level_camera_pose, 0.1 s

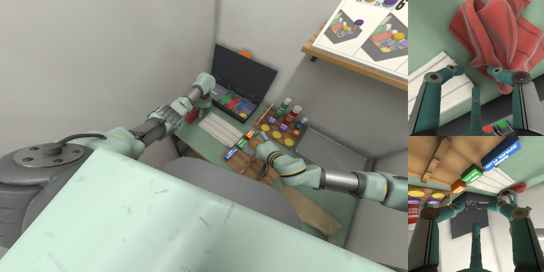R 225 577 296, -17 64 75, -79 -55 29, 50, tips 0 -33 147, 28 17 147, -28 17 146. L -12 689 566, -8 99 7, -73 -11 67, 48, tips 0 32 147, 27 -17 147, -28 -16 147. Base. Head 22 60. Camera 1525, 0 87 50, 100 0 0
R556644324483564575421445529050t500500500i500500500m500500500 L497672391492599507427489567048t500500500i500500500m500500500 B500500500 E500500

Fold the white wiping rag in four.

R556644324483564575421445529049 L500673389492599507427489567048i501500500m500499500
